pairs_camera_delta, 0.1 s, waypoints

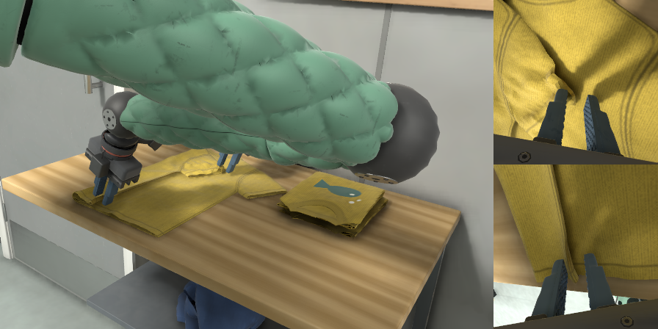R -301 63 972, -38 74 55, 73 61 -31, 20. L -52 0 1164, -35 77 53, 75 57 -33, 20. Base. Camera 1283, 5 -93 -37

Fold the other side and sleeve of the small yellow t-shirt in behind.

R: position x=+10 y=+2 z=-7 rotation rx=-2.9 ry=+1.1 rz=-3.8 | L: position x=+15 y=+5 z=-9 rotation rx=-2.5 ry=+1.4 rz=-3.8 | base forward=+0 left=+0 turn_left=+0.0
